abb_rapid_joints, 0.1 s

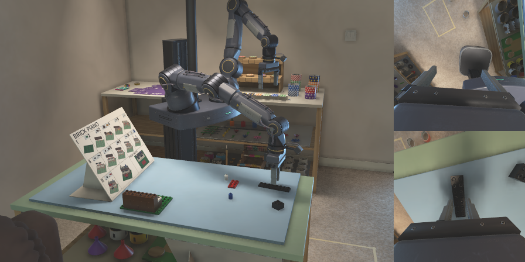R joints 4 87 11 29 -34 67 -11, 677 -171 51, -1 0 -100, 38 -92 0, 31. L joints 25 -9 20 132 -20 56 7, 272 265 317, 0 0 -100, 0 -100 0, 110. Torso joints 582. Base. Camera 1549 -1301 719, -73 61 -31, 65 76 -3
T_ROB_R: MoveAbsJ [3.8,87.1,10.9,29.3,-33.8,66.9,-11.3], vmax, fine, tool0;
T_ROB_R: g_MoveTo 30.6;
T_ROB_L: MoveAbsJ [25.0,-9.0,20.4,132.2,-20.4,56.3,6.7], vmax, fine, tool0;
T_ROB_L: g_MoveTo 110.0;
Set_torso [581.5];
Set_base [0.0,0.0,0.0];

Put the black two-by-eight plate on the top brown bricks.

T_ROB_R: MoveAbsJ [3.9,89.1,10.8,27.0,-33.8,66.7,-11.9], vmax, fine, tool0;
Set_base [0.2,0.2,0.0];
